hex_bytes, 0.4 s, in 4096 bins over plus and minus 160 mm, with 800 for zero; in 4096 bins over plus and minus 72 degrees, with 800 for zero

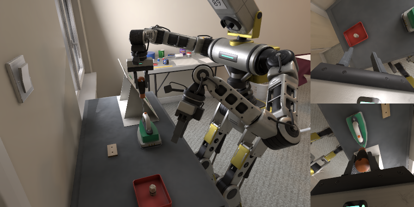R -76 322 870, 0 100 0, -99 0 -14, 33. L 56 381 548, -37 91 -18, 36 32 88, 54. Base. Camera 574, -2 43 90, 100 4 0

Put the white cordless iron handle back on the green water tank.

7FB7EC8008037FC2D0FF2800800800800800800829800800800
